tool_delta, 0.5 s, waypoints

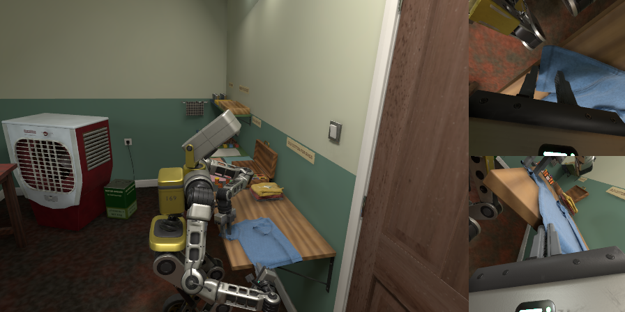R 122 821 1009, -14 5 99, 44 -89 11, 4. L -19 801 1219, 8 99 -7, 63 1 78, 31. Base. Camera 1570, 1 31 95, 100 -3 0

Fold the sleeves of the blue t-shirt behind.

R500500500500500500502 L500504502500500500485 B500500500
